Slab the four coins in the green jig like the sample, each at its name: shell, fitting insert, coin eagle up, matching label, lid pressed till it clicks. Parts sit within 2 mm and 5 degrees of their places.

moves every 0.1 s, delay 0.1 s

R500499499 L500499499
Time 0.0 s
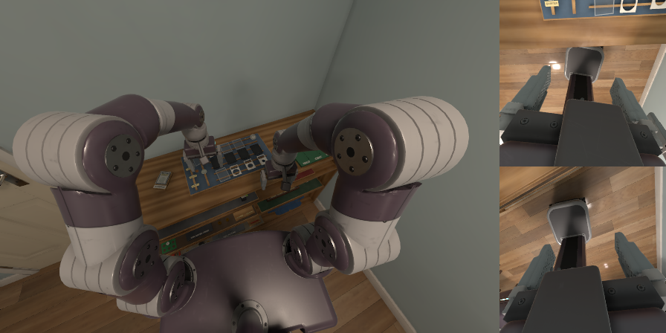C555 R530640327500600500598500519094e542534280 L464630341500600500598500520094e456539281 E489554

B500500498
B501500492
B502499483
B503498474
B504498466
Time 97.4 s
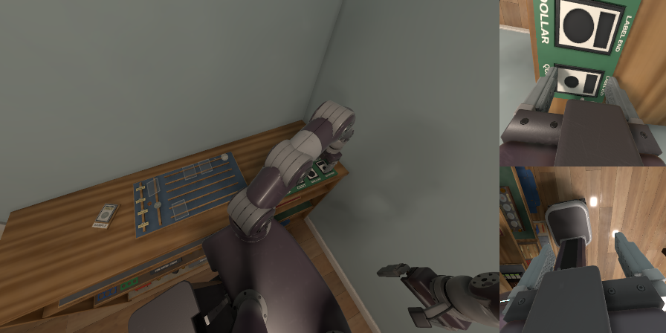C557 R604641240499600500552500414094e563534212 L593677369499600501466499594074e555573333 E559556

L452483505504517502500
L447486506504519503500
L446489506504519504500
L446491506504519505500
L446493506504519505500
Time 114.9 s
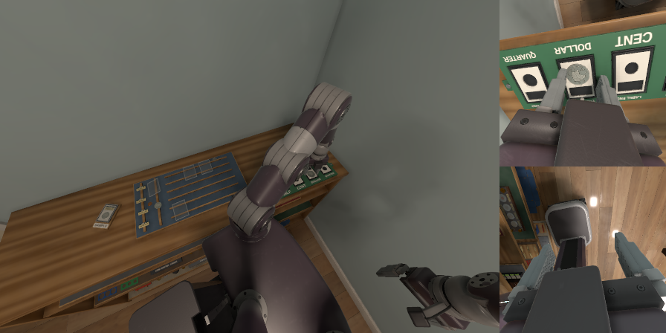C557 R604642240499600500552500414094e564535212 L578678358506600493401506488033e548562334 E559556

L478490503499480500500
L477491504500480500500
L476492504500480500500
L476494503499481500500
L476494503499481500500
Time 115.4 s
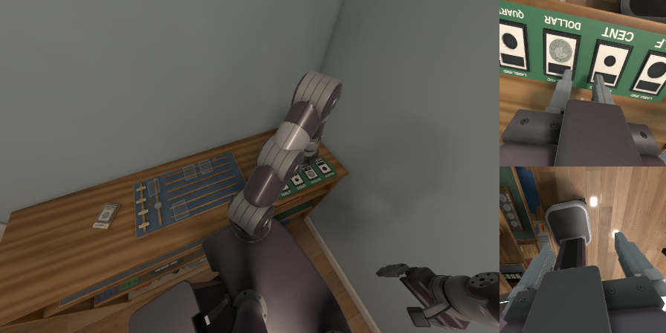C557 R604642240499600500552500414094e564535212 L567673360510599495411507454034e539556335 E559556

L476494504499480500500
L476495504500480500500
L476495503500481500500
L476496503499481500500
L475496504499480500500
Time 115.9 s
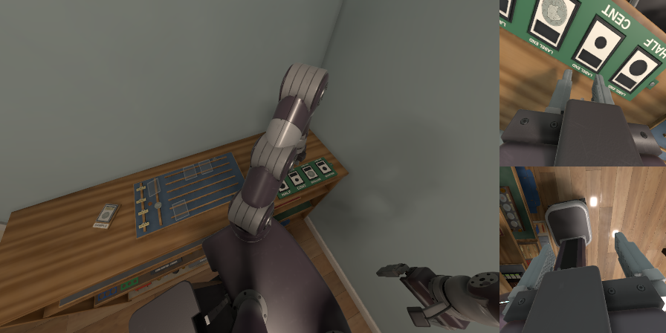C557 R604642240499600500552500414094e564535212 L555671363512599498433507426034e531552335 E559556

L475497504499480501500
L475496504499481501500
L475497503500481500500
L475497503500480500500
L476497503499480500500
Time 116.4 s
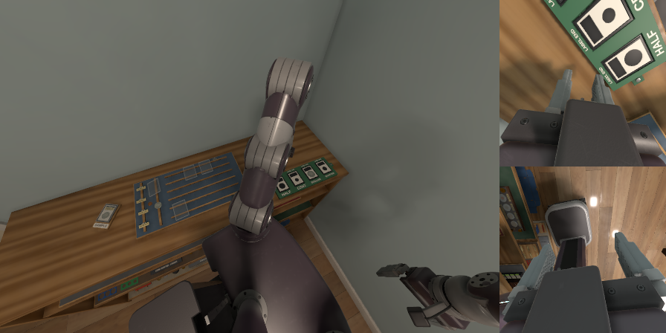C557 R604642240499600500552500414094e564535212 L542670365512599501464505407034e523550336 E559556

L475498503499481501500
L475498504499481501500
L475498504499480500500
L475498503499480500500
L475498503499481500500
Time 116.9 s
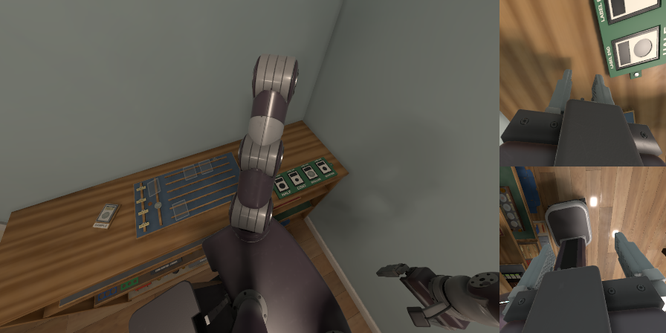C557 R604642240499600500552500414094e564535212 L529669367512599503500503400034e515549337 E559556

L476498503499481501500
L476499503499480501500
L475499503499480501500
L475499503499480500500
L475499503499481500500
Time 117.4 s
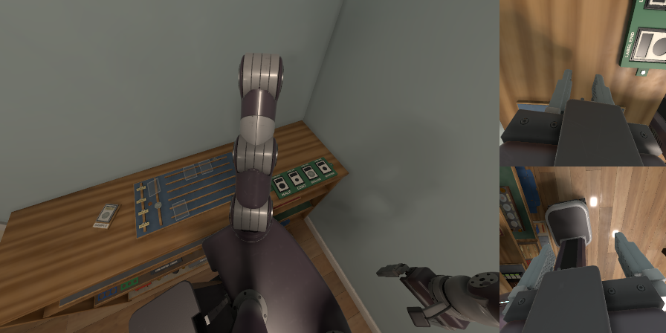C557 R604642240500600500552500414094e564535212 L516668369510599505535501406034e508548337 E559556

L475499503499481501500
L475499503499480501500
L475499503499480501500
L476500503499481500500
L475500503499481500500
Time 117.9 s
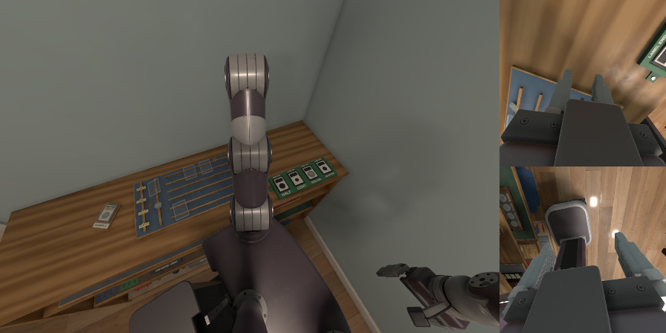C557 R604642240500600500552500414094e564535212 L503668372508600506566500425034e500549338 E559556

L475500503499480501500
L476499503498480501500
L476500503498480501500
L475500503499481501500
L475501503499481501500
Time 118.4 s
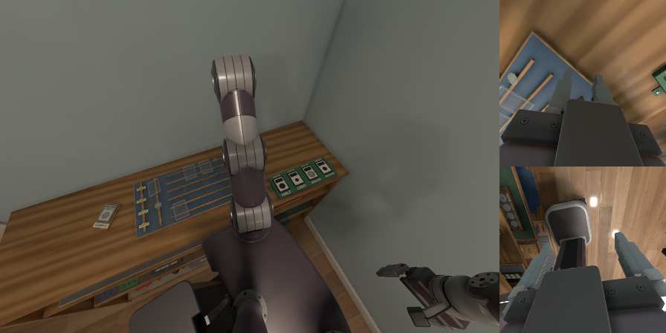C557 R604642240500600500552500414094e564535212 L490669374505600505588498453034e493550338 E559556

L476501503499481501500
L476501502499480501500
L476501503499480501500
L476501503498480500500
L476502502498481500500
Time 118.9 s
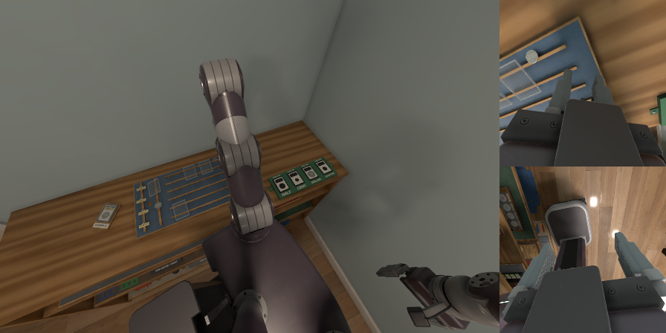C557 R604642240500600500552500414094e564535212 L477670376503600504599498487034e487553340 E559556

L476503502499481501500
L476503503499480501500
L477504502498480501500
L478505502498481501500
L481506502499484501500
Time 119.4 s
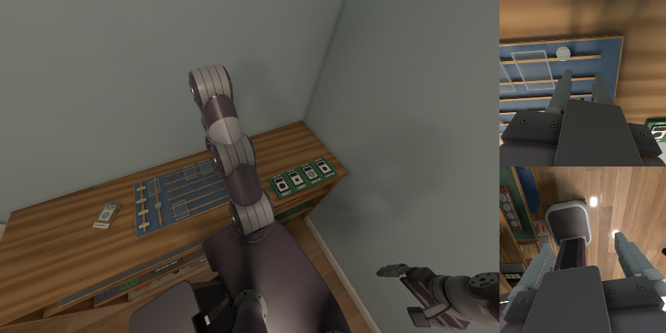C557 R604642240500600500552500414094e564535212 L465672377501600501597499523034e480558341 E559556

L485506502499487501500
L489507501499492501500
L493507500500496501500
L497504500500498500500
L500501499500499500500
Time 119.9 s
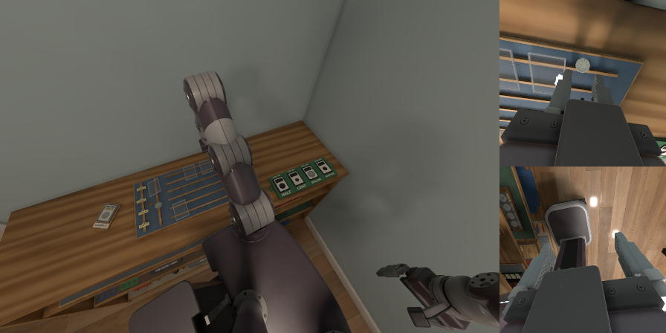C557 R604642240500600500552500414094e564535212 L458676378500600500592500540034e477562343 E559556

hold
hold
Re495506497 L501500496500500500467e502503496
L503502494501499500500
L505504489
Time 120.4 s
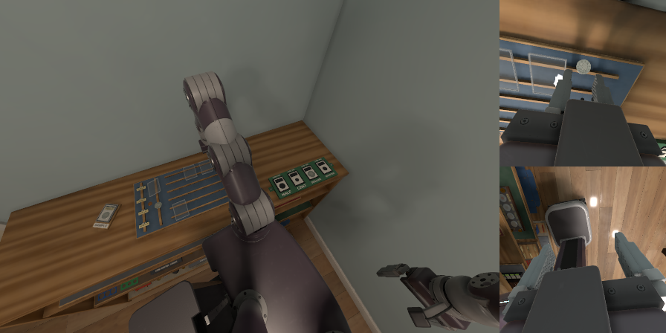C557 R604640240500600500552500414094e563535211 L459675378500600500592500540020e477560342 E559556

L505505487
L504508490
L502507496
L501506499
L500505499
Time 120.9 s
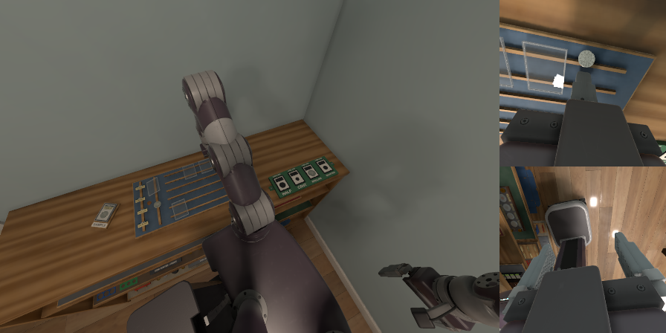C557 R604640240500600500552500414094e563535212 L460678374500600501591500541000e476561342 E559556

L500503499
L500501500
L500500501
L499499503
L499499504
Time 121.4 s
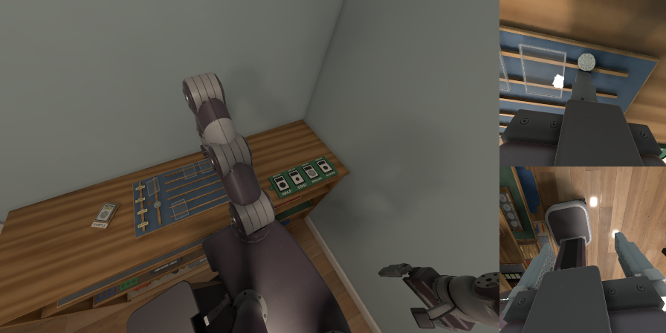C557 R604640240500600500552500414094e563535212 L460680374500600501591500541000e476562343 E559556

L498499504
L498499505500500501500
L497498506
L498499505
hold
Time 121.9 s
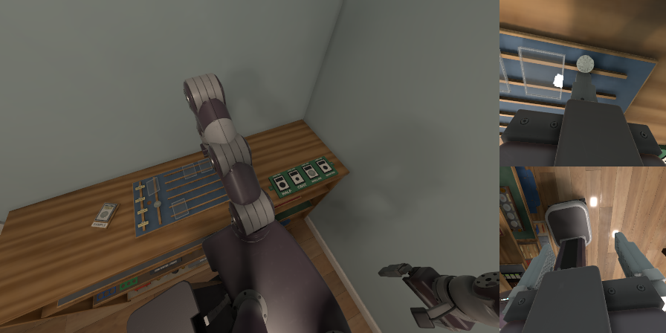C557 R604640240500600500552500414094e563535212 L459680376500600499591500541000e476563344 E559556

L499496502
L499493503501500500533
L497490507
L495490510
L495492512
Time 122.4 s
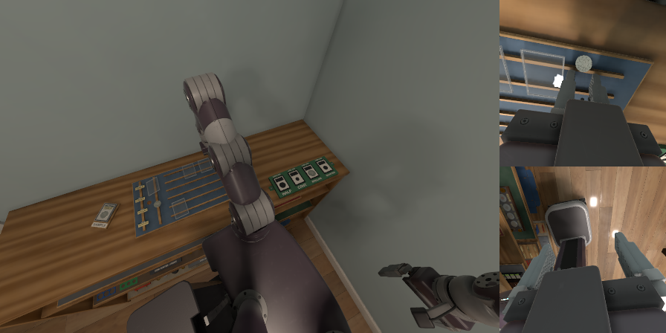C557 R604639240500600500552500414094e563535212 L458677378500600500591500541033e476562343 E559556

L495495512
L497498508
L499499502
hold
hold
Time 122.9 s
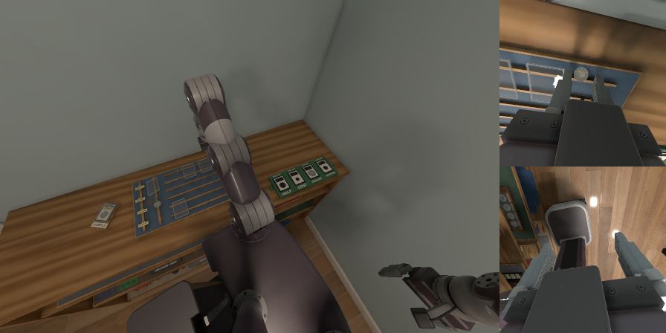C557 R604639240500600500552500414094e563535211 L456676383500600500591500541033e476563344 E559556

hold
L498503502500500501497
L496507505
L497508504
L499507501501500500500
